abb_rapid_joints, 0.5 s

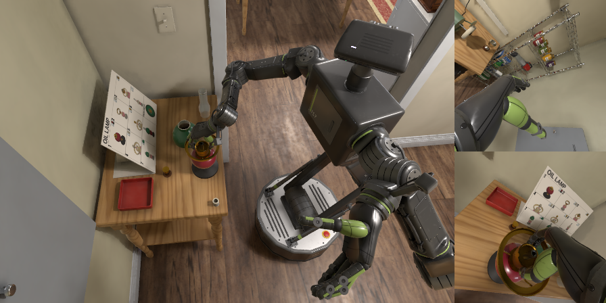R joints 56 38 -63 113 29 -102 84, 499 -179 171, 0 0 -100, 89 -45 0, 52, tips 15 13 124, 24 80 126, 6 79 125, -10 43 56, -22 42 51. L joints 109 78 -52 118 -129 95 -26, 440 444 678, 99 -13 3, -13 -92 38, 96, tips 15 12 123, 21 -106 124, 4 -106 125, -13 -107 122, -28 -104 102. Torso joints 447. Base. Camera 611 519 1195, -17 -52 -84, -95 33 -2
T_ROB_R: MoveAbsJ [55.9,38.0,-63.2,112.6,28.7,-101.8,83.5], vmax, fine, tool0;
T_ROB_R: g_MoveTo 51.9;
T_ROB_R: Set_thumb [15.4,12.9,124.2];
T_ROB_R: Set_index [24.1,80.2,125.5];
T_ROB_R: Set_middle [5.8,79.4,124.9];
T_ROB_R: Set_ring [-10.2,42.6,55.6];
T_ROB_R: Set_little [-22.0,41.7,50.8];
T_ROB_L: MoveAbsJ [109.1,77.7,-51.8,117.7,-129.1,95.5,-25.8], vmax, fine, tool0;
T_ROB_L: g_MoveTo 96.0;
T_ROB_L: Set_thumb [15.0,12.0,123.1];
T_ROB_L: Set_index [21.1,-105.7,124.2];
T_ROB_L: Set_middle [3.9,-106.2,125.3];
T_ROB_L: Set_ring [-12.6,-106.9,121.5];
T_ROB_L: Set_little [-28.2,-104.4,102.2];
Set_torso [446.8];
Set_base [0.0,0.0,0.0];

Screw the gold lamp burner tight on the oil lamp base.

T_ROB_R: MoveAbsJ [56.1,35.1,-63.1,110.5,27.4,-107.1,87.9], vmax, fine, tool0;
T_ROB_R: g_MoveTo 63.3;
T_ROB_R: Set_thumb [16.3,6.3,124.3];
T_ROB_R: Set_index [24.4,87.0,125.6];
T_ROB_R: Set_middle [6.0,86.3,125.3];
T_ROB_R: Set_ring [-10.2,42.6,56.6];
T_ROB_R: Set_little [-21.6,41.7,50.8];
T_ROB_L: MoveAbsJ [109.2,77.7,-51.7,117.8,-129.0,95.5,-25.7], vmax, fine, tool0;
Set_base [-0.2,-0.1,0.0];
